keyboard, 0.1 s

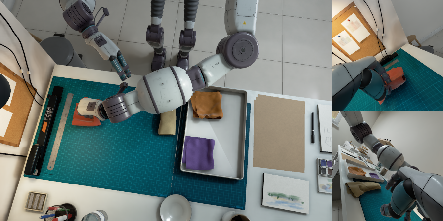R -170 895 437, 30 87 -40, 52 -50 -69, 50, tips 21 23 153, 30 93 155, 6 93 155. L -291 992 289, -12 99 1, 98 12 -16, 0, tips 21 -49 151, 30 -70 154, 6 -69 154. Base. Camera 1038, 1 96 29, 100 -1 0

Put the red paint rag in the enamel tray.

L> r4 i1 j1
